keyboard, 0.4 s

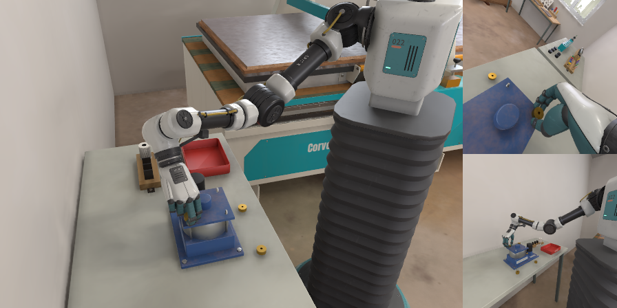R -108 612 692, 0 100 0, 48 0 -88, 19, tips 16 29 125, 24 62 126, 6 63 125, -10 43 56, -22 42 51. Base. Camera 754, 0 53 85, 100 1 0

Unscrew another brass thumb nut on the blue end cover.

> w1 e34 z12 thumb 0 -6 0 index -1 8 0 middle 0 7 0 ring 0 -2 6 little 0 -2 5
